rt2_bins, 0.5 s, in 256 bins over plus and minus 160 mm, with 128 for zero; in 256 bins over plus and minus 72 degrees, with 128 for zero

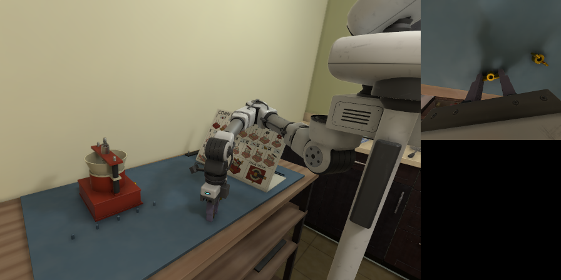R 477 216 926, 0 0 -100, 37 -93 0, 34. Base. Camera 94 659 1362, 65 -70 -30, -71 -70 7

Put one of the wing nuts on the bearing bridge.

0 128 128 144 128 128 128 200 128 128 128
